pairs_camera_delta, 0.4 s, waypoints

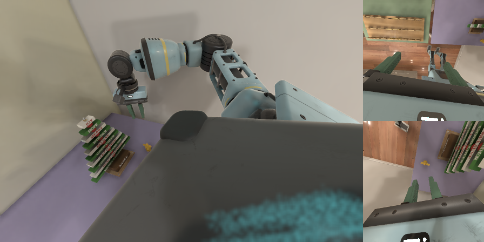R -187 -25 522, 1 74 68, -98 13 -12, 28. L -418 187 -171, 0 71 71, 46 -63 63, 110. Base. Head -63 45. Camera 621, 0 -71 -71

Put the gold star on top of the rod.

R: position x=-4 y=+44 z=+39 rotation rx=+0.9 ry=-20.6 rz=-19.8 | L: position x=+0 y=+0 z=+0 rotation rx=-0.1 ry=+0.1 rz=-0.1 | base forward=+0 left=+0 turn_left=+0.0
